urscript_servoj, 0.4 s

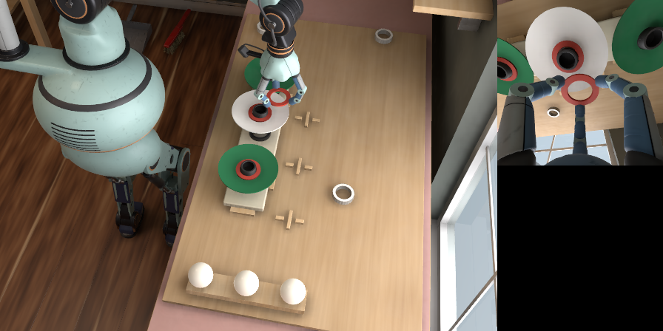R joints 95 33 110 12 38 -65, -62 -473 165, 0 -1 -100, 77 -64 0, 53, tips 0 -34 146, 30 17 146, -30 17 146. Torso joints 283. Base. Camera -1001 -625 1187, 57 14 -81, 23 -97 -1
servoj([1.6632, 0.5681, 1.9271, 0.2083, 0.6580, -1.1360])
rq_move(160)
set_thumb([0.000, -0.034, 0.146])
set_index([0.030, 0.017, 0.146])
set_middle([-0.030, 0.017, 0.146])
set_torso([0.283])
set_base([0.000, 0.000, 0.0000])

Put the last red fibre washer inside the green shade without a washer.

servoj([1.4485, 0.4654, 2.0280, 0.2172, 0.6363, -1.0732])
rq_move(188)
set_thumb([0.000, -0.019, 0.141])
set_index([0.009, 0.006, 0.138])
set_middle([-0.010, 0.006, 0.138])
